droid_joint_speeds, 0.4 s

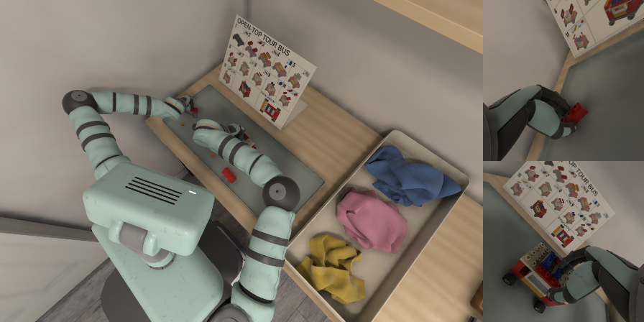R joints 121 5 -84 78 100 -104 136, 469 197 132, 0 0 -100, 100 -2 0, 38, tips 13 14 105, 21 65 105, 6 65 105. L joints 33 104 -46 119 56 -68 122, 469 505 25, 9 8 -99, -72 -69 -12, 22, tips 13 -23 104, 20 -57 105, 5 -57 105. Torso joints 154. Base. Camera 227 -146 897, 24 31 -92, 72 -69 -4

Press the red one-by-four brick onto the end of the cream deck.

[0.07, 0.04, 0.05, 0.01, 0.09, -0.05, -0.01, 0.53, 0.000, 0.000, 0.000, -0.003, 0.000, 0.000, 0.000, 0.000, 0.000, 0.07, -0.01, 0.01, -0.15, 0.40, 0.09, -0.38, 0.89, 0.000, -0.006, 0.000, 0.000, 0.007, 0.000, 0.000, 0.012, 0.000, 0.000, 0.000, 0.000, 0.000]
